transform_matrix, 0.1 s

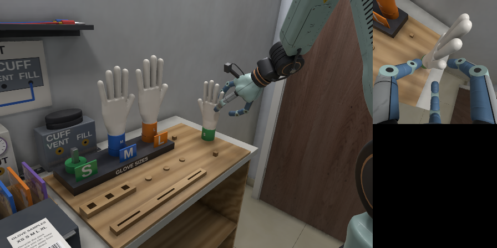R 422 -375 144, 67 -7 -74, -10 -100 0, 58, tips 0 -37 147, 32 18 147, -32 19 146. Camera 83 372 424, 50 -77 -40, -82 -57 7
matrix: 0.734 -0.100 0.671 0.422 -0.075 -0.995 -0.065 -0.375 0.675 -0.002 -0.738 0.144; gripper: 0.058; thumb: 0.000 -0.037 0.147; index: 0.032 0.018 0.147; middle: -0.032 0.019 0.146

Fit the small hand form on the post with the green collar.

matrix: 0.734 -0.101 0.672 0.436 -0.076 -0.995 -0.066 -0.376 0.675 -0.003 -0.738 0.137; gripper: 0.052; thumb: 0.000 -0.032 0.147; index: 0.027 0.015 0.147; middle: -0.028 0.017 0.146
